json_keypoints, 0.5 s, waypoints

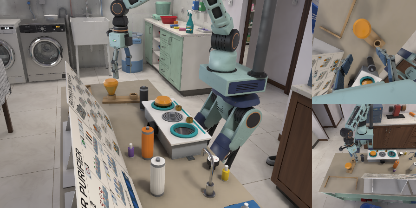R 525 -51 990, 0 -1 -100, -73 -68 1, 87. Base. Camera 753 1117 1361, -29 -86 -41, -95 31 2
{"arm": {"points": [525.3, -49.9, 1110.3, 564.1, -14.2, 990.0, 486.0, -87.0, 990.6]}, "base": [0.0, 0.0, 0.000]}

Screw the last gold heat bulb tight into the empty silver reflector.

{"arm": {"points": [566.6, -116.1, 1100.8, 575.8, -64.2, 980.5, 559.7, -169.8, 981.1]}, "base": [0.0, -0.1, 0.000]}
